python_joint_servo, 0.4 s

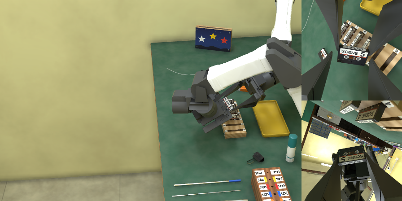R joints 74 14 120 -12 142 -9, 311 67 101, 90 27 -33, -42 72 -56, 49. L joints 16 27 94 65 44 32, 335 77 97, -26 -68 -69, -41 72 -56, 68. Camera 590 1396 1079, -1 -81 -58, -100 4 -4
right.servo_j([1.288, 0.249, 2.102, -0.207, 2.485, -0.160])
right.gripper.move(0.049)
left.servo_j([0.276, 0.464, 1.644, 1.129, 0.764, 0.566])
left.gripper.move(0.068)

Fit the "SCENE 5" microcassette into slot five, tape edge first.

right.servo_j([1.240, 0.168, 2.122, -0.123, 2.268, -0.214])
right.gripper.move(0.045)
left.servo_j([0.198, 0.408, 1.571, 1.264, 0.837, 0.339])
